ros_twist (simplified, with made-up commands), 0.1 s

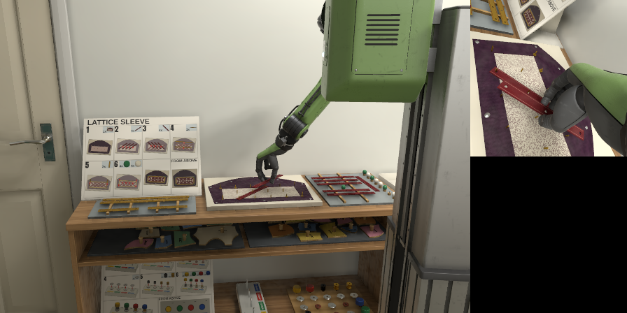R 247 -539 69, -4 2 -100, 85 -53 -5, 15, tips 15 31 125, 23 61 125, 6 61 125, -10 40 63. Base. Camera 222 863 548, 10 -96 -27, -100 -10 0

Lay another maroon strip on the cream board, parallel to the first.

twist: {linear: {x: -0.002, y: -0.009, z: -0.054}, angular: {x: -0.05, y: -0.05, z: 0.01}}
gripper: {position: 0.001}
thumb: {thumb_x: 0.000, thumb_y: 0.000, thumb_z: 0.000}
index: {index_x: 0.000, index_y: 0.000, index_z: 0.000}
middle: {middle_x: 0.000, middle_y: 0.000, middle_z: 0.000}
ring: {ring_x: 0.000, ring_y: 0.000, ring_z: 0.000}
cmd_vel: {linear: {x: 0.000, y: 0.000}, angular: {z: 0.00}}
